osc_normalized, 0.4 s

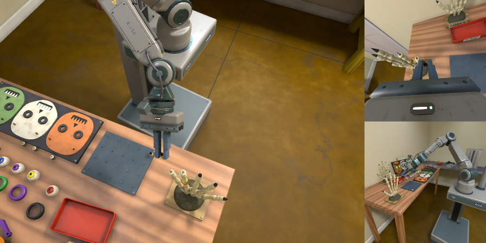R 320 -520 204, 37 -65 -66, -93 -23 -29, 13. Base. Camera 474 -728 871, -20 43 -88, 88 48 3

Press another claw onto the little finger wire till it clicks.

[0.128, 0.054, 0.114, 0.028, -0.055, -0.159, 1.00, 0.000, 0.000, 0.000]
